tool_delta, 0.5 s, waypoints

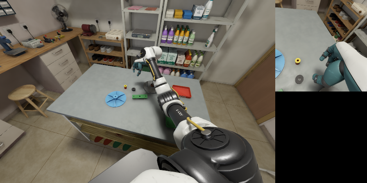R -6 457 637, -24 96 -16, -54 0 84, 25, tips 15 19 124, 15 75 125, 6 43 74, -10 41 65, -22 39 60. Base. Head -33 45. Camera 1460, 1 73 69, 100 -1 0

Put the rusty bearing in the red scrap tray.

R354425462500500500501t500500500i500500500m500500500r500500500l500500500 B500500500
